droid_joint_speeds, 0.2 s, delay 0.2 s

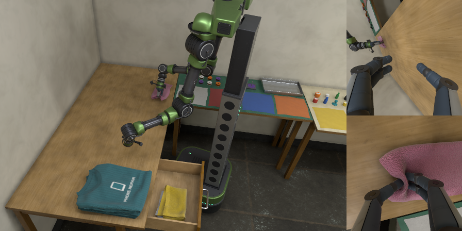R joints -2 0 80 35 -81 77, 468 -157 780, 10 -9 -99, 12 -99 10, 1, tips 0 -8 143, 12 9 145, -12 11 145. L joints 52 6 82 21 -91 -144, 387 410 877, 16 -82 -56, 20 58 -79, 51, tips 0 35 145, 12 -34 147, -12 -33 146. Torso joints 733. Base. Camera -242 1482 2113, 25 -72 -65, -93 -37 5

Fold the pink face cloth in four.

[0.04, -0.02, 0.13, -0.01, -0.12, 0.03, 1.00, 0.000, 0.000, 0.000, 0.000, -0.006, -0.002, 0.000, 0.000, 0.000, 0.00, 0.00, 0.00, 0.00, 0.00, 0.00, 0.59, 0.000, 0.000, 0.000, 0.000, 0.000, 0.000, 0.000, 0.000, 0.000, 0.000, 0.000, 0.000, 0.00]
